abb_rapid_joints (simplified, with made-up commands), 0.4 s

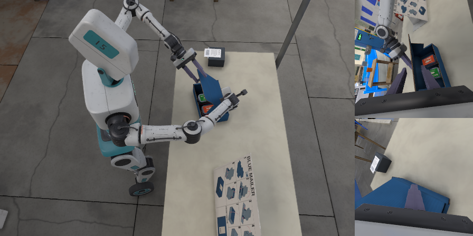R joints 85 15 -101 48 123 -51 18, 658 -13 908, 19 57 -80, 10 -82 -56, 0. L joints 115 52 -121 118 82 -24 -35, 522 70 1047, 48 -62 -62, -75 8 -65, 50. Torso joints 386. Base. Camera 194 -774 2208, 10 47 -87, 96 -26 -3
T_ROB_R: MoveAbsJ [84.6,15.2,-100.6,48.4,122.8,-50.8,18.1], v10, fine, tool0;
T_ROB_R: g_MoveTo 0.0;
T_ROB_L: MoveAbsJ [115.0,51.5,-120.5,118.0,81.5,-23.7,-35.2], v10, fine, tool0;
T_ROB_L: g_MoveTo 50.3;
Set_torso [386.4];
Set_base [0.0,0.0,0.0];

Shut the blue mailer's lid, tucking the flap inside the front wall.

T_ROB_R: MoveAbsJ [83.9,14.7,-100.8,47.5,122.7,-50.6,17.6], v20, fine, tool0;
T_ROB_R: g_MoveTo 3.1;
T_ROB_L: MoveAbsJ [115.0,48.4,-120.5,118.0,76.6,-23.5,-27.9], v50, fine, tool0;
Set_base [-0.2,0.0,0.0];
